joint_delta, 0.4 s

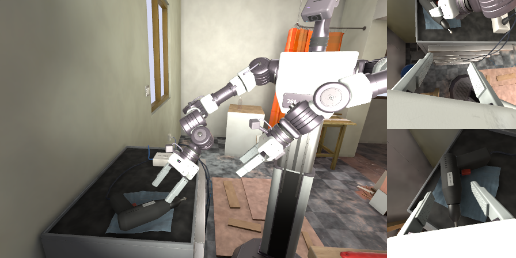R joints 36 47 -41 98 -51 -68 -69, 614 -373 1053, 62 -33 -71, -40 -91 7, 85. L joints 99 11 -114 102 -27 -3 -79, 493 -145 1160, 11 -63 -77, -98 -18 0, 80. Torso joints 936. Camera 1059 -3 1463, -83 -47 -31, -50 87 2

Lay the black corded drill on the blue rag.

R537506565539171518782518 L498499499499501499499500 T501
